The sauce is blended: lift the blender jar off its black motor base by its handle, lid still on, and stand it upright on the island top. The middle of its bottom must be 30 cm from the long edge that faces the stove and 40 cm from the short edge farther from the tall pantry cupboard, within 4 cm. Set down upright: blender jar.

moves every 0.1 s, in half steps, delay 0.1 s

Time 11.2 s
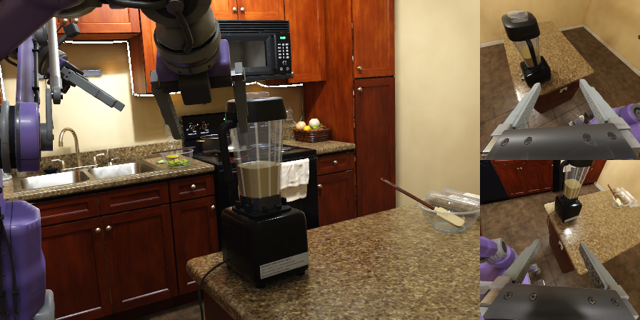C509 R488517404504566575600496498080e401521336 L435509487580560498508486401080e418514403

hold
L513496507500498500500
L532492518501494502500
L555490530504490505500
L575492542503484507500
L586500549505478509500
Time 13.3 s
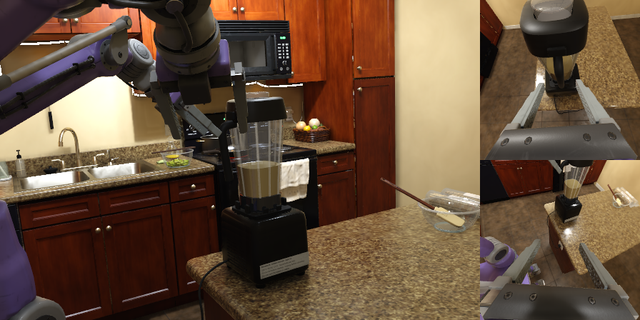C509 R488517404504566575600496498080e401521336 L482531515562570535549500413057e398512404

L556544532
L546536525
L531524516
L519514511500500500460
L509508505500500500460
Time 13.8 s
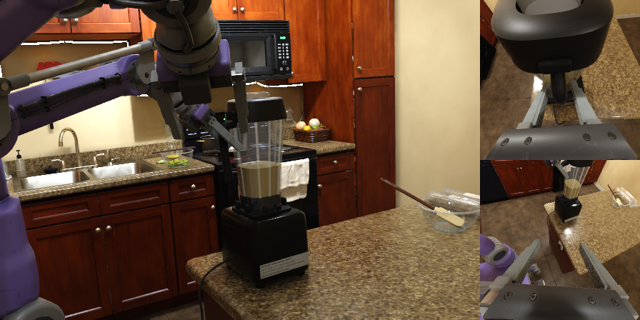C509 R488517404504566575600496498080e401521336 L495541522562571535549500413042e401511414

L505504503500500500460
L504502502500500500466
hold
hold
L501498502
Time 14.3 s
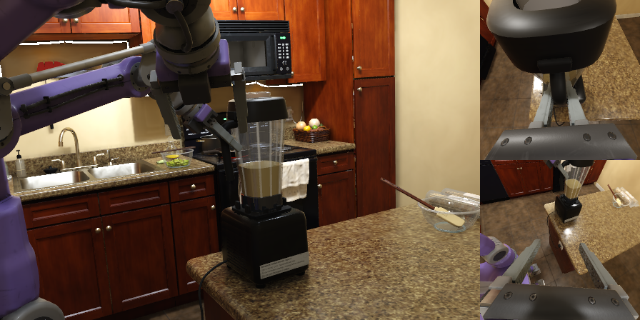C509 R488517404504566575600496498080e401521336 L495541522562571535549500413021e401511414

L501490502
L503480500500500497500
L502464499503500495500
L500450497505500491500
L498446494
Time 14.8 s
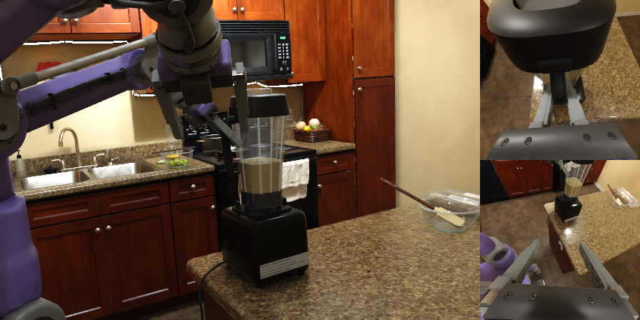C509 R488517404504566575600496498080e401521336 L496536522561572534549500413021e402511416

L498454494
L499472496
hold
hold
L500492497505500491500
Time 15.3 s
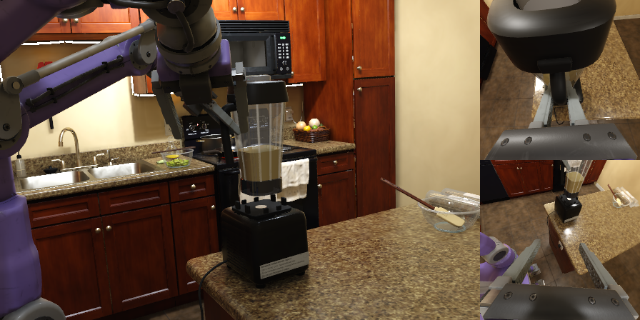C509 R488517404504566575600496498080e401521336 L496531522561571534549500413021e402511417

hold
hold
L497492497505500493500
L499492498
L507492499
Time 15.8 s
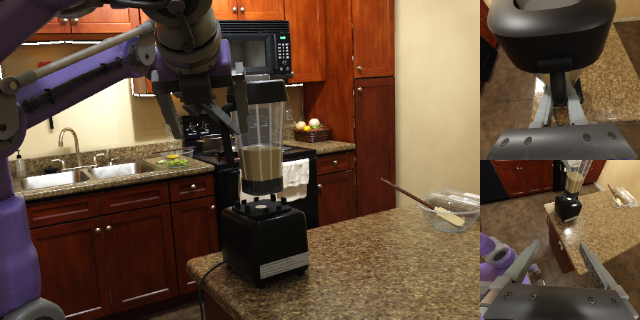C509 R488517404504566575600496498080e401521336 L496531522563569535549500413021e402511415

L524490501
L544486503502502493500
L561486505502506493500
L576488508503506495500
L590492510503506495500
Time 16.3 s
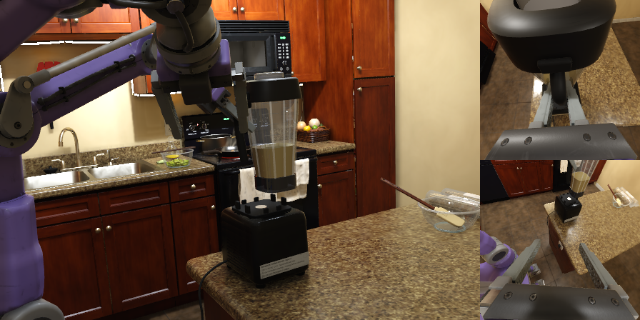C509 R488517404504566575600496498080e401521336 L506530523563570534547500412021e405511422

L598498511503508495500
L600506512503510495500
L598516513503510495500
L594526512502512493500
L587540512502512493500
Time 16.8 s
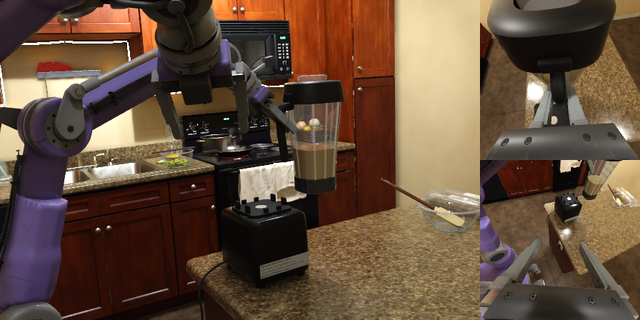C509 R489517404504566575600496498080e401521336 L535535528565570528539501408021e423516441

L578552511502510493500
L570564510503510495500
L559574509503510495500
L546580506502508493500
L535586505502508493500
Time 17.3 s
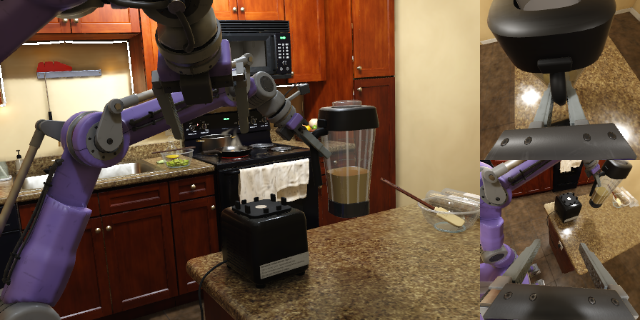C509 R489517404504566575600496498080e401521336 L554555531568570522530501405021e434522449

L524586504503506495500
L515584503503504495500
L510574500
L504560499
L499544498
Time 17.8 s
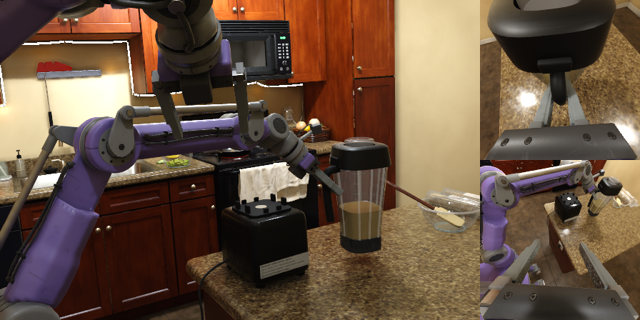C509 R489517404504566575600496498080e401521336 L559579532568570520527501404021e437525451

L497530497
L497518497
L499510498
L499502498
hold
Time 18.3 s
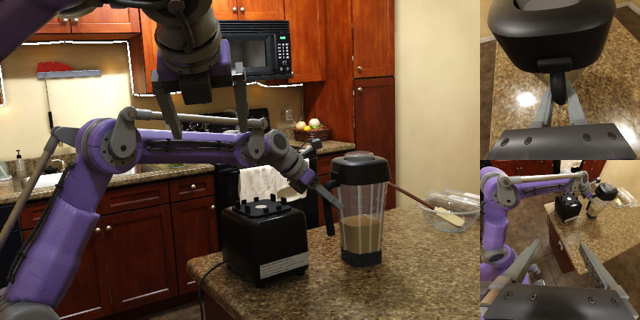C509 R488517404504566575600496498080e401521336 L558585532569569520527501404021e438525452

L502500499
hold
hold
L503504500498500504540
L503504500498500504540
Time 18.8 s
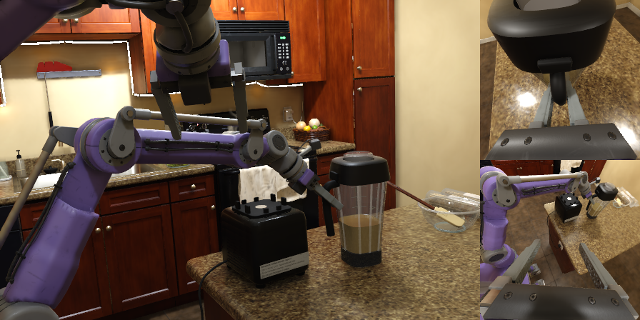C509 R488517404504566575600496498080e401521336 L558585532569570520527501404021e437525452

L500502497500502500540
L496496498502502499540
L490490498500500500531
L485484497
L474474493
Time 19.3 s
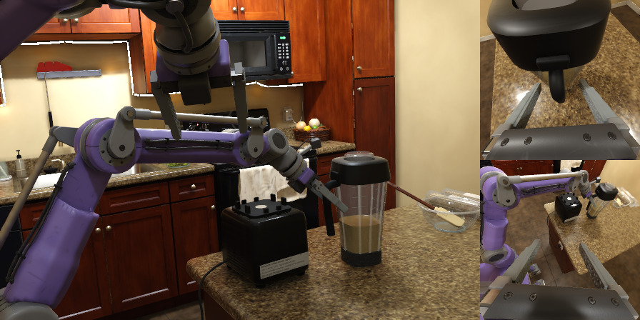C509 R488517404504566575600496498080e401521336 L557583531568571519527500404080e437525451

L461460490
L447446486
L441438484
L439436482
L445442485
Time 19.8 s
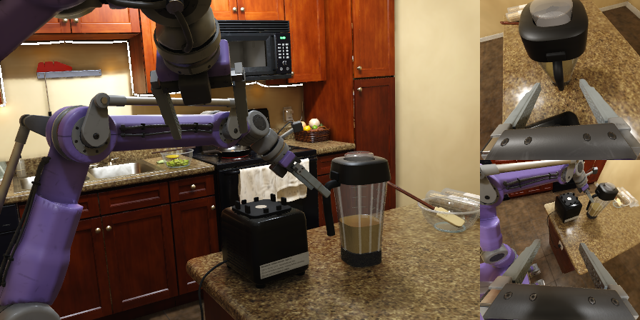C509 R488517404504566575600496498080e401521336 L543569527568571519527500404080e426517443

L454454488
L467466491
L483482495
L496494498
hold
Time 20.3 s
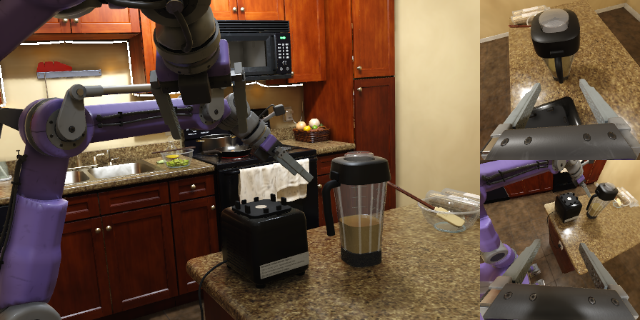C509 R488517404504566575600496498080e401521336 L536562525568571519527500404080e421515439

hold
hold
hold
hold
hold
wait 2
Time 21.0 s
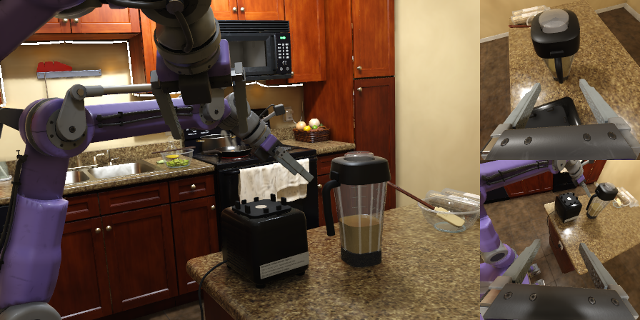C509 R488517404504566575600496498080e401521336 L536562525568571519527500404080e421515439

hold
hold
hold
hold
hold
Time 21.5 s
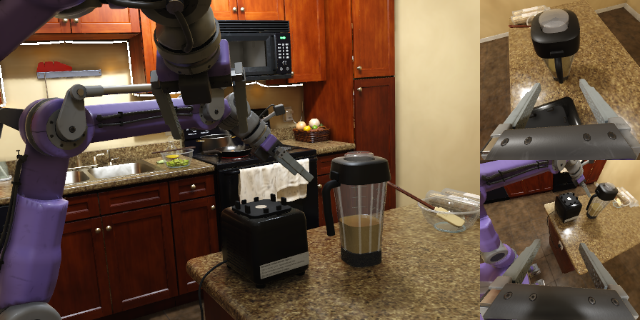C509 R488517404504566575600496498080e401521336 L536562525568571519527500404080e421515439

hold
hold
hold
hold
hold
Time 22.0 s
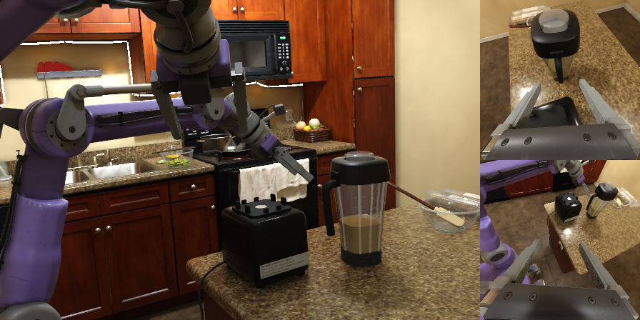C509 R488517404504566575600496498080e401521336 L536562525568571519527500404080e421515439

done
